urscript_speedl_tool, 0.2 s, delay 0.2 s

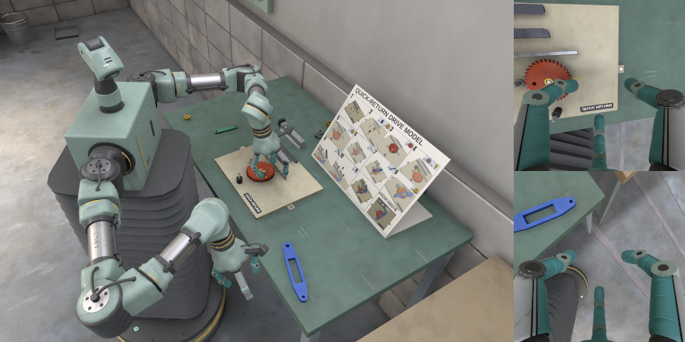R -42 922 532, 29 94 -16, -64 7 -77, 75, tips 0 -46 147, 39 23 146, -39 22 146. L 45 937 970, 22 97 -7, 81 -22 -54, 75, tips 0 50 147, 38 -22 147, -38 -22 147. Base. Camera 1057, -1 70 72, 100 1 0

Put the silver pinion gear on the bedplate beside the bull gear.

speedl(in_tool([0.000, 0.000, 0.000, 0.00, 0.00, 0.00]), a=5) # right
rq_move(120) # right
set_thumb([0.000, 0.000, 0.000]) # right
set_index([0.000, 0.000, 0.000]) # right
set_middle([0.000, 0.000, 0.000]) # right
speedl(in_tool([0.234, -0.013, 0.017, -0.09, 0.15, -0.22]), a=5) # left
rq_move(177) # left
set_thumb([0.000, -0.033, 0.000]) # left
set_index([-0.012, 0.008, 0.000]) # left
set_middle([0.014, 0.008, 0.000]) # left
set_base([0.000, 0.000, 0.00])
